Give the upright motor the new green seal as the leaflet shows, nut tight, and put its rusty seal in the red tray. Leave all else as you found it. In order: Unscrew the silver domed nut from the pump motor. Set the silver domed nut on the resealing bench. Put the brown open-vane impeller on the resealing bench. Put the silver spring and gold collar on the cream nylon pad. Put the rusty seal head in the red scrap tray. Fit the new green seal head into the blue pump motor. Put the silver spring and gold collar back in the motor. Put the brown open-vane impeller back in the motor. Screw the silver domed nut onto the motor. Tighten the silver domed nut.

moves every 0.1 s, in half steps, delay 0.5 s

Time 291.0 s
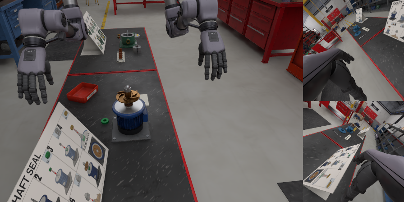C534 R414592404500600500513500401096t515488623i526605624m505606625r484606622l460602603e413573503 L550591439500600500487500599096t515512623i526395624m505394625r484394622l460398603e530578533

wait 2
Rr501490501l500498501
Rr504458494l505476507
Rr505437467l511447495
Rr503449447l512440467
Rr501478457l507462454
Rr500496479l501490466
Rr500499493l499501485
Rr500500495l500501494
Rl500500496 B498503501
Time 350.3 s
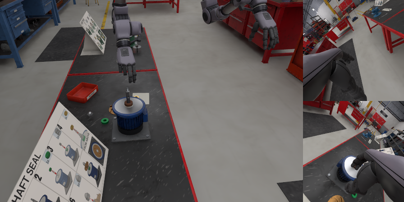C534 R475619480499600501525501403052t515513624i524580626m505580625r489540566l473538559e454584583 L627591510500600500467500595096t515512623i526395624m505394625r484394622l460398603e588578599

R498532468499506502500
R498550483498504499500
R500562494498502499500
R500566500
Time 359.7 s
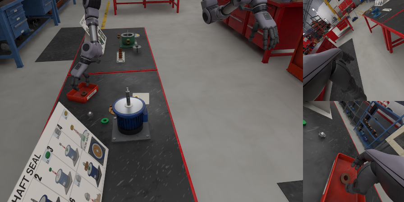C534 R397662530499600500440500420052t515513624i524580625m505581625r488542562l473538557e407561611 L627591510500600500467500595096t515512623i526395624m505394625r484394622l460398603e588578599

R563502409501464498500
R563504411501464498500
R563504409500462500500
R564506407500462500500
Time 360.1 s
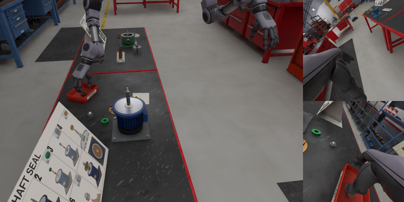C534 R405660518499600500454500411052t515513624i524580625m505581625r489540566l473538559e409565607 L627591510500600500467500595096t515512623i526395624m505394625r484394622l460398603e588578599

R563506411500464500500
R559506416500468500500
R553506423500470500500
R543504439500474500500
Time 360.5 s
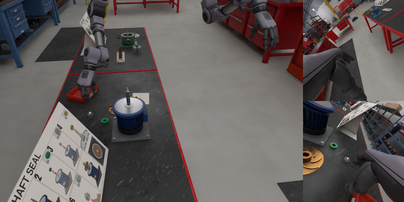C534 R418660499500600501479501402052t515513624i524580625m505581625r489540566l473538559e418574594 L627591511500600500467500595096t515512623i526395624m505394625r484394622l460398603e588578599

R533504451500478500500
R523502469499486502500
R514502479499492502500
R506502491500496500500
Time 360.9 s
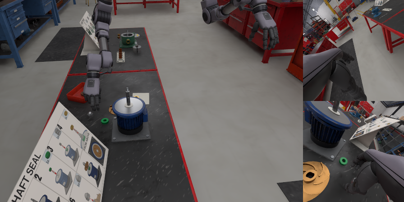C534 R431662480500600500504500400052t515513624i524580625m505581625r489540566l473538559e428579578 L627591510500600500467500595096t515512623i526395624m505394625r484394622l460398603e588578599

R503500495
hold
hold
hold
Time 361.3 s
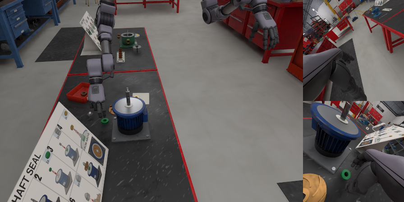C534 R439662469500600500520500402052t515513624i524580625m505581625r489540566l473538559e434579566 L627591510500600500467500595096t515512623i526395624m505394625r484394622l460398603e588578599

R501516498
R501530496
R503542497
R503544497
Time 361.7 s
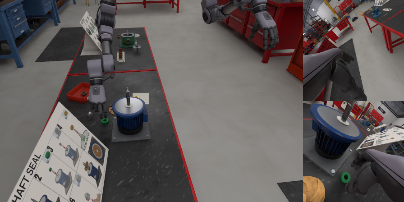C534 R440663468500600500521500402052t515513624i524580625m505581625r489540566l473538559e435579564 L627591510500600500467500595096t515512623i526395624m505394625r484394622l460398603e588578599

R501538498
R500524500
R498512501
hold
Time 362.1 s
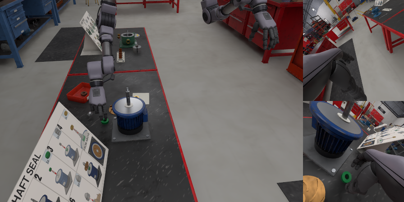C534 R440666467500600500521500402052t515513624i524580625m505581625r489540566l473538559e437579562 L627591510500600500467500595096t515512623i526395624m505394625r484394622l460398603e588578599

R501500498
hold
Rt500502500i500498500m500498500
Rt500505500i500495500m500495500
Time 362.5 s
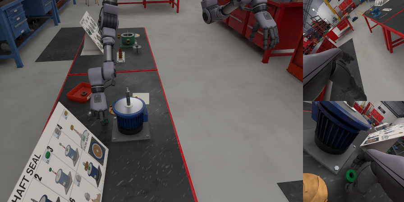C534 R440673467500600500521500402052t515513624i524580625m505581625r489540566l473538559e441579556 L627591510500600500467500595096t515512623i526395624m505394625r484394622l460398603e588578599

Rt500508500i499492500m500491500
Rt500510500i499490500m500490500
Rt500502500i500499500m500499500
Rt501511498i500494499m500495498r500501499l500500499
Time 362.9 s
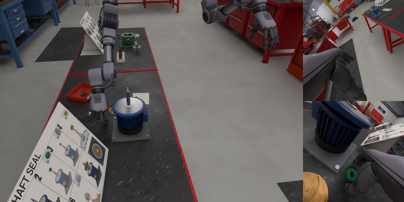C534 R440674467500600500521500402052t515513624i524580625m505581625r489540566l473538559e441578556 L627591510500600500467500595096t515512623i526395624m505394625r484394622l460398603e588578599

Rt502522494i499489497m500490496r500500497l500500497
Rt503530490i499484496m500485495
R500496500r500500497
R500484500t503528491i499484496m500485495r500500497l500500498
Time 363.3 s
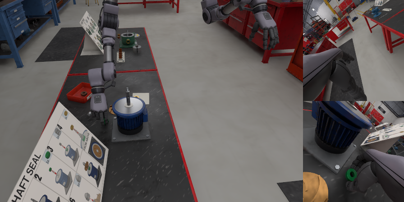C534 R440674467500600500521500402039t515519624i523574625m505574625r489540566l473538559e441578556 L627591510500600500467500595096t515512623i526395624m505394625r484394622l460398603e588578599

R500468500500502500500l500500498
R500446500500504500500r500500497l500500498
R501426498500508500500m500486495l500501498
R501408498500508500500t503529490r500501497l500501498
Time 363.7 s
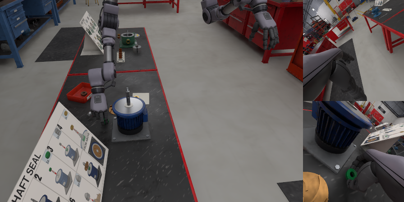C534 R440674467500600500521500402030t515525624i523571625m505570625r489540563l473538557e441578556 L627591510500600500467500595096t515512623i526395624m505394625r484394622l460398603e588578599

R505398497500508500500
R507394496r500501498l500501498
R510396494500504500500
R514394493
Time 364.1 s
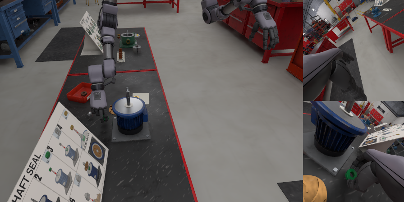C534 R440667467500600500520500402030t515525624i523570625m505569625r489540560l473538554e438579561 L627591510500600500467500595096t515512623i526395624m505394625r484394622l460398603e588578599

R518396494502502499500r500502499l500501499
R525396492
R530400487
R543406484
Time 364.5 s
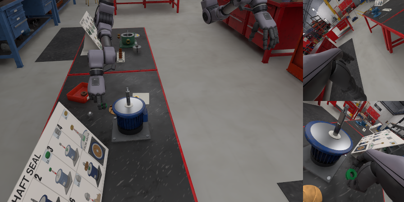C534 R441647467499600500515500401030t514525624i523570625m505569625r488541557l473539552e431579569 L627591510500600500467500595096t515512623i526395624m505394625r484394622l460398603e589578599

R555418481500500500500
R566440478
R571466475
R573494474
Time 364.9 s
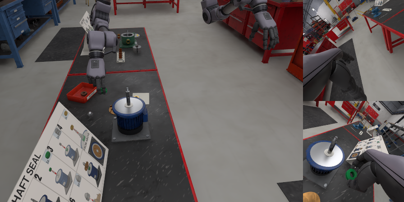C534 R445625466499600500513500401030t514525624i523570625m505569625r488543556l472540551e425577569 L627591510500600500467500595096t515512623i526395624m505394625r484394622l460398603e589578599

R571514475
R558526482
R545528485
R527524491
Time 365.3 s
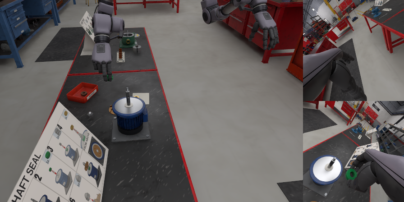C534 R455609462499600500513500401030t514525624i523570625m505569625r488543556l472540551e434579563 L627591510500600500467500595096t515512623i526395624m505394625r484394622l460398603e588578599

R516516494
R509508498
hold
hold
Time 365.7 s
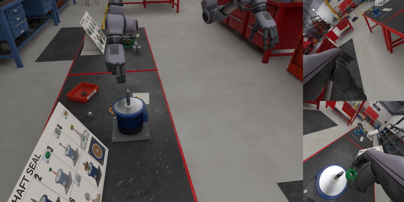C534 R469610457500600500513501401030t514525624i523570625m505569625r488543556l472540551e452581558 L627591510500600500467500595096t515512623i526395624m505394625r484394622l460398603e588578599

R500500500
hold
hold
R499502498
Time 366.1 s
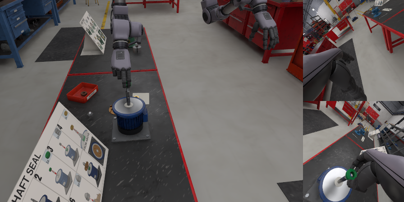C534 R474614456499600500513501401030t514525624i523570625m505569625r488543556l472540551e457581558 L627591510500600500467500595096t515512623i526395624m505394625r484394622l460398603e588578599

hold
R499504498t505529490
R499508498
R498512499
R500512500
R500512500
R500510500
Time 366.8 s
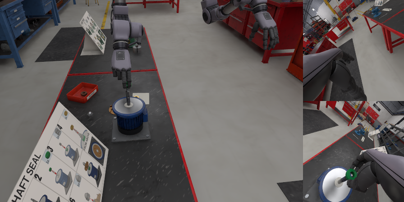C534 R474614455499600500513500401030t514525624i523570625m505569625r488543556l472540551e457581557 L627591510500600500467500595096t515512623i526395624m505394625r484394622l460398603e588578599

R500510500
R500512500
R500512500
R500512500
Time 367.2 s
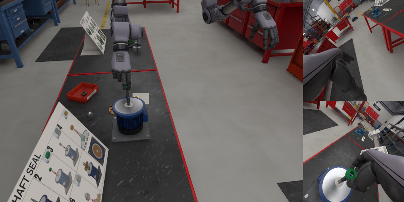C534 R473616455499600500513500401030t516525624i523570625m505569625r488543556l472540551e457581558 L627591510500600500467500595096t515512623i526395624m505394625r484394622l460398603e588578599

R500512500
R500512500
R500508500t502529490m500487496
R500500500
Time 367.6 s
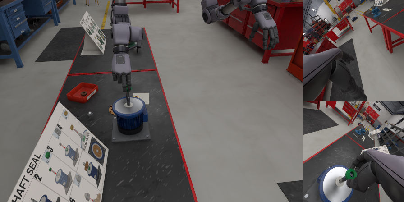C534 R474619455499600500513500401030t516525624i523570625m505569625r488543556l472540551e457581558 L627591510500600500467500595096t515512623i526395624m505394625r484394622l460398603e588578599

hold
hold
hold
hold
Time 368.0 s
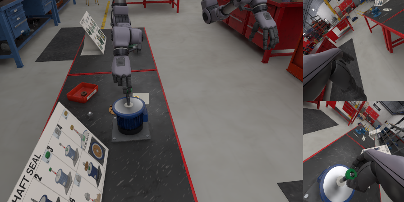C534 R474621455499600500513500401030t516524624i523570625m505569625r488543556l472540551e457581558 L627591510500600500467500595096t515512623i526395624m505394625r484394622l460398603e588578599

hold
hold
R499500498
R501502496
R503504497
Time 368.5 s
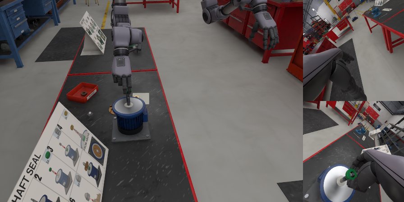C534 R474621455499600500513500401030t515525624i523570625m505570625r488543556l472540551e457581558 L627591510500600500467500595096t515512623i526395624m505394625r484394622l460398603e588578599

R502504499
R501502502
hold
R499500504
R497502503
R496504501
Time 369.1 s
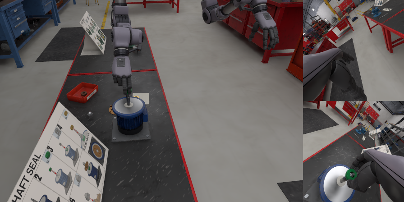C534 R474621455499600501513501401030t514524624i523570625m505569625r488543556l472540551e457581558 L627591511500600500467500595096t515512623i526395624m505394625r484394622l460398603e588578599

R497504497
R497504495
R497504495
R499504496
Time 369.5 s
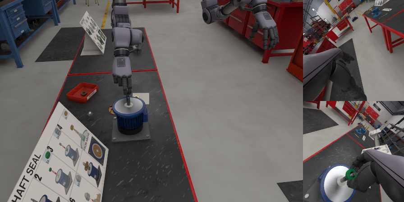C534 R474621455499600500513500401030t514525624i523570625m505569625r488543556l472540551e457581559 L627591510500600500467500595096t515512623i526395624m505394625r484394622l460398603e588578599

R501502496
R501500498
R500498500
hold
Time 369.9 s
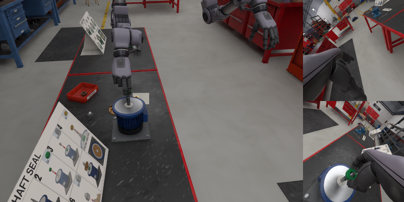C534 R473622455500600500513500401030t514525624i523570625m505569625r488543556l472540551e457581558 L627591511500600500467500595096t515512623i526395624m505394625r484394622l460398603e588578599

hold
R500512500
R500526500
R499542502
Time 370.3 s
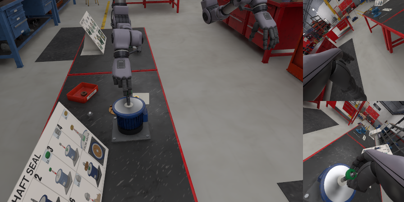C534 R474623455500600501513501401030t515524624i523570625m505569625r488543556l472540551e457581558 L627591511500600500467500595096t515512623i526395624m505394625r484394622l460398603e588578599

R500550500
R500550500
R500540500
R500530500
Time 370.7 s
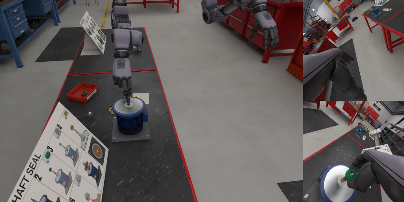C534 R474624455499600500513500401030t515524624i523570625m505569625r488543556l472540551e457581559 L627591510500600500467500595096t515512623i526395624m505394625r484394622l460398603e588578599

R500520500
R500510500
hold
hold
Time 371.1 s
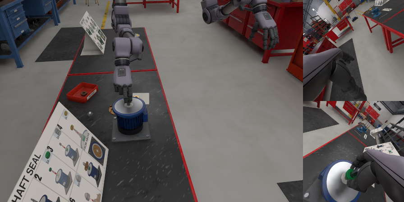C534 R474633455499600501513501401030t514525624i523570625m505569625r488543556l472540551e458581559 L627591510500600500467500595096t515512623i526395624m505394625r484394622l460398603e588578599

Rt503522493i499489497m500490496
R500500500500498500500t501508498i500496499m500496499
Rt500499500i500501500m500501500
hold
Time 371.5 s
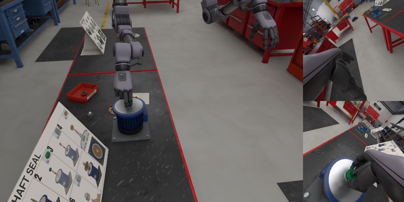C534 R474638455499600500513500401030t514525624i523570625m505569625r488543556l472540551e458581559 L627591510500600500467500595096t515512623i526395624m505394625r484394622l460398603e588578599

Ri500501500m500501500
R500498500t500500499i500501500m500501500
R500484500t500498500i500503500m500503500
R500468500500502500500t500493500i501507500m500507500r500499503l500499502
R500452500t501490501i501509500m500509500r500497506l500499504
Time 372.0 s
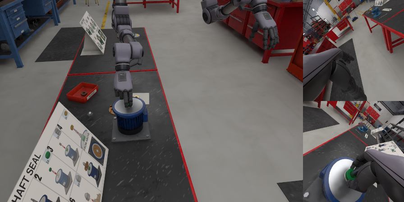C534 R474638455499600500514500401032t514523624i523571625m505570625r488543556l472540551e458581559 L627591510500600500467500595096t515512623i526395624m505394625r484394622l460398603e588578599

R500446500t501493500i501506500m500506500r500497507l500499504
R500440500i500502500r500498506l500499505
R501440498r500500504l500499504
R501440498r500500503l500499504
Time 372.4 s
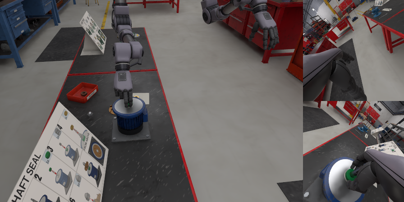C534 R474637455499600500514500401036t514522624i523573625m505572625r488543556l472540551e458581559 L627591510500600500467500595096t515512623i526395624m505394625r484394622l460398603e588578599

R500440500
R500444506500498500500
R502450515500494500500
R502474533502494501500
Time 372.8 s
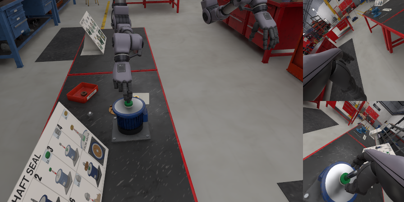C534 R474626455499600500513500401052t515513624i524581625m505580626r489540563l473539555e457581559 L627591510500600500467500595096t515512623i526395624m505394625r484394622l460398603e588578599

R503496552502492501500
R504524573502490501500
R505542584501488498500
R504558588501488498500
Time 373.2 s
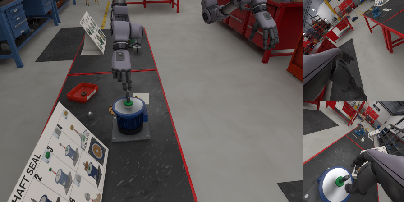C534 R474613456499600500513500401052t515513624i524580625m505580626r489540566l473538559e457581558 L627591510500600500467500595096t515512623i526395624m505394625r484394622l460398603e588578599

R503564583500488500500
R504570582500488500500
R504574582500486500500
R503576577502486499500
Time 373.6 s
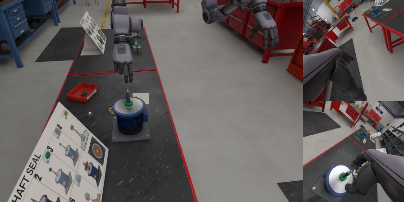C534 R474612466499600500519500402052t515513624i524580625m505580626r489540566l473538559e455583566 L627591510500600500467500595096t515512623i526395624m505394625r484394622l460398603e588578599

R503578575502488501500
R503582575500488500500
R504582571501488498500
R502578563501488498500
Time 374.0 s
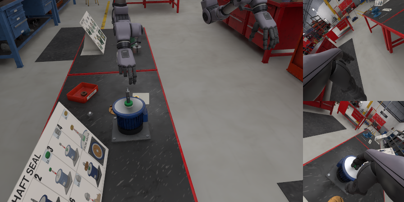C534 R475625483499600500528500404052t515513624i524580625m505580626r489540566l473538559e454584586 L627591510500600500467500595096t515512623i526395624m505394625r484394622l460398603e589578599

R501570552500490500500
R502562542500490500500
R501550527500492500500
R500534515
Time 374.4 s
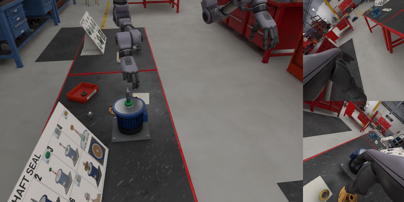C534 R476641499499600500536501407052t515513624i524580625m505580626r489540566l473538559e453582600 L627591510500600500467500595096t515512623i526395624m505394625r484394622l460398603e588578599

R500522506500498500500
R501514502
R500506500
hold
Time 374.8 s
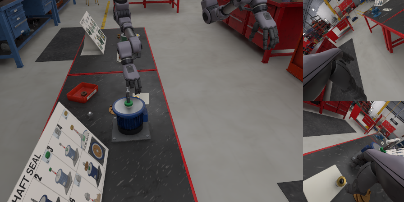C534 R476656511499600501544501410052t515513624i524580625m505580626r489540566l473538559e453581607 L627591511500600500467500595096t515512623i526395624m505394625r484394622l460398603e588578599

hold
R497516503
R497530505
R497540505
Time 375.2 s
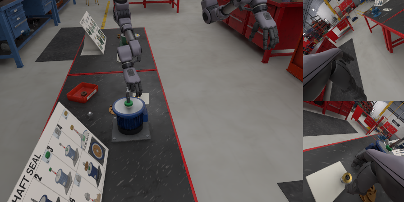C534 R476661513499600500546501411052t515513624i524580625m505580626r489540566l473538559e453581606 L627591510500600500467500595096t515512623i526395624m505394625r484394622l460398603e588578599

R499542502
R500538500
R500528500
hold
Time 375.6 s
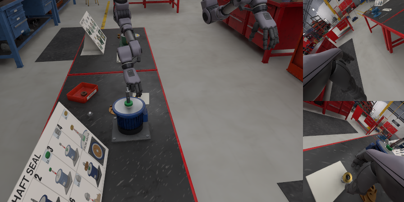C534 R476663513499600501546501411052t515513624i524580625m505580626r489540566l473538559e453581606 L627591510500600500467500595096t515512623i526395624m505394625r484394622l460398603e588578599

R500504500
hold
hold
Rt500504501i500497500m500496500
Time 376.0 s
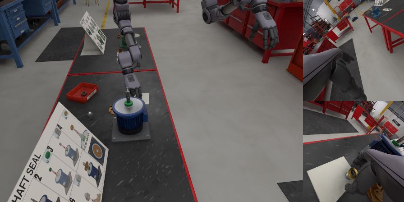C534 R476670514499600501546501411052t515513624i524580625m505580626r489540566l473538559e453582603 L627591510500600500467500595096t515512623i526395624m505394625r484394622l460398603e588578599

Rt500507501i499493500m500493500
Rt500510500i499490500m500490500
Rt500511500i499489500m500489500
Rt500511500i499489500m500489500
Rt500510500i500495500m500494500
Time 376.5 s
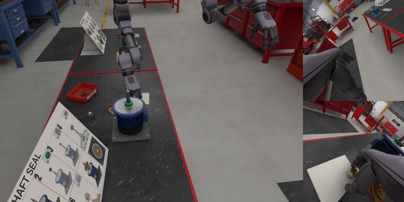C534 R476673514499600501546501411052t515513624i524580625m505580626r489540566l473538559e454582602 L627591510500600500467500595096t515512623i526395624m505394625r484394622l460398603e588578599

Rt500503500i500495500m500495500
Rt500503499i500497499m500497499
Rt501511496i499493498m500494497r500500498l500500498
Rt502520493i499490497m500491496r500500497
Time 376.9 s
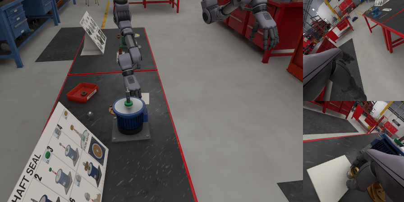C534 R476673514499600501546501411029t515524624i522569625m505568626r489540566l473538559e454582602 L627591510500600500467500595096t515512623i526395624m505394625r484394622l460398603e588578599

R500492500t502521493m500491496l500500497
R501476498t502521493i499489497m500490496r500500497
R500456494500502500500r500500497l500500498
R500434485500506500500l500500498
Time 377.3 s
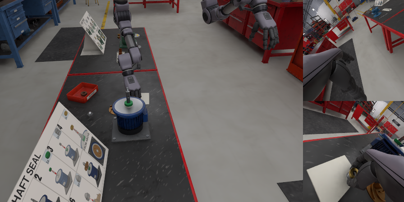C534 R476673514499600501546501411022t515527625i522565625m505564626r489540566l473538559e454582602 L627591510500600500467500595096t515512623i526395624m505394625r484394622l460398603e588578599

R499420471500510500500r500500497l500500498
R499410456500510500500
R498408446500510500500r500501497l500501498
R497408439500512500500
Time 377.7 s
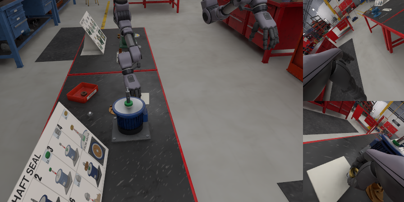C534 R476670514499600501545501411019t515529624i522565625m505563625r489540562l473538556e453582603 L627591510500600500467500595096t515512623i526395624m505394625r484394622l460398603e588578599

R498414437500512500500
R499414432500512500500r500501499l500501498
R498416427500512500500
R496422427500512500500
